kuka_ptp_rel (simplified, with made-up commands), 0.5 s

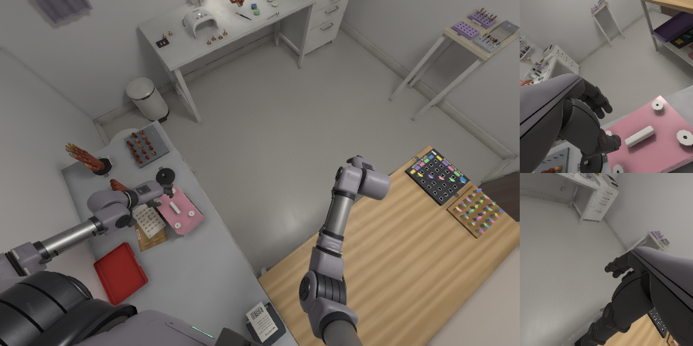R joints 20 -12 81 -12 -64 2, 597 -185 315, 0 0 -100, 100 0 0, 96, tips 15 -12 123, 26 105 124, 5 106 125, -16 106 122, -40 102 103. L joints -48 56 108 53 -17 -13, 252 459 231, 1 0 -100, -92 39 -1, 37, tips 15 -21 124, 23 -73 125, 5 -73 125, -11 -40 66, -27 -37 60. Torso joints 745. Base. Camera 212 21 1052, 34 14 -93, 38 -93 0

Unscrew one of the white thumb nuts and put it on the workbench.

L: PTP_REL {A1 11.34, A2 1.79, A3 -8.65, A4 36.45, A5 -15.38, A6 -46.98}
L: GRIP(23.2)
L: SET_thumb({thumb_x 0.4, thumb_y -7.8, thumb_z -1.0})
L: SET_index({index_x -0.4, index_y 3.9, index_z -0.2})
L: SET_middle({middle_x 0.0, middle_y 2.8, middle_z -0.5})
L: SET_ring({ring_x 0.0, ring_y -0.3, ring_z -1.3})
L: SET_little({little_x 0.0, little_y 0.0, little_z -0.9})
